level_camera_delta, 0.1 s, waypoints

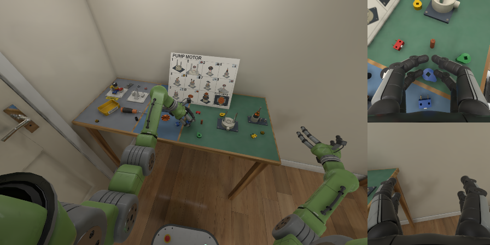R 667 566 418, 36 14 92, 93 1 -37, 126, tips 18 -74 147, 18 74 147, -18 74 147, -18 -74 147. L 42 595 553, 62 78 9, 15 0 -99, 4, tips 18 12 144, 18 -8 142, -18 -19 146, -18 19 146. Base. Camera 630, 0 75 67, 100 0 0

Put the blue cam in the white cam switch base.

R500499500501502499500t500500500i500500500m500500500r500500500 L500480500500499500501t500500500i500500499m500512496r500489496
